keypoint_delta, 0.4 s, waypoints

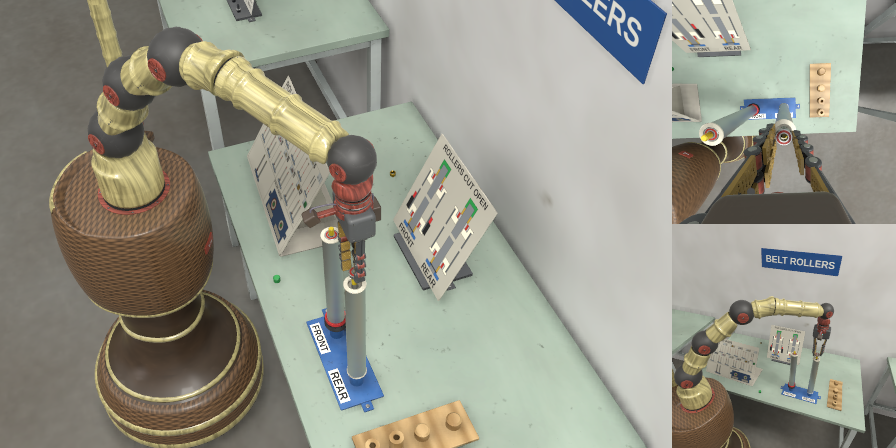R 2 1126 937, 1 100 0, 33 0 -94, 26. Base. Camera 1539, -2 73 68, 100 3 0

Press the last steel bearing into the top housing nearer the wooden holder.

R497521500504500489496500510 B500500500
